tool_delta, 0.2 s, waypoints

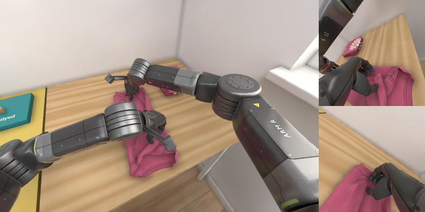R -129 465 502, -9 100 -3, -37 -1 93, 21, tips 15 29 124, 21 65 125, 4 65 125, -13 65 122, -27 67 109. L 0 431 262, 1 100 2, -51 2 -86, 36, tips 15 -22 124, 21 -72 125, 4 -72 126, -13 -73 122, -28 -75 109. Base. Camera 482, 2 73 68, 100 -3 0

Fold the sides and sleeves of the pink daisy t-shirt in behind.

R499500503501500500501t500500500i500500500m500501500r501501499l500500500 L496501482503499500506t500504500i500496500m500496500r500496500l500496500 B500500500
